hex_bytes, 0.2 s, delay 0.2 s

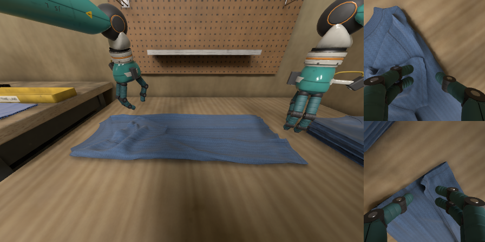R 316 176 301, -1 100 -3, -52 -3 -85, 37, tips 0 -28 145, 12 27 147, -12 26 147. L -173 167 440, 1 97 24, 59 -20 78, 37, tips 0 28 145, 12 -27 146, -12 -27 146. Base. Head 1 30. Camera 265, 0 50 87, 100 0 0

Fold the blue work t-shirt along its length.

81A8227D28237CA974B4D8008008008008008008008008007FF7CC7D58217DC8B9B49800800800800800800800800800800800800800800
